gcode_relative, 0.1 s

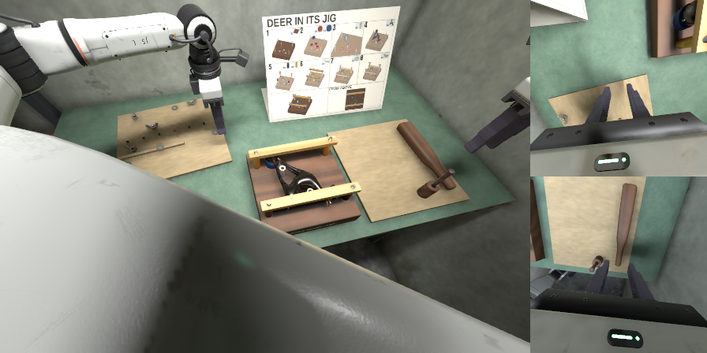R 630 -298 163, 0 0 -100, 61 -79 0, 44. L 489 342 82, -1 -1 -100, -79 -61 1, 38. Base. Head 25 59. Camera 131 29 542, 46 22 -86, 42 -91 0

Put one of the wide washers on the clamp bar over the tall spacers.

T2 G91 G1 X4.8 Y13.5 Z-10.6
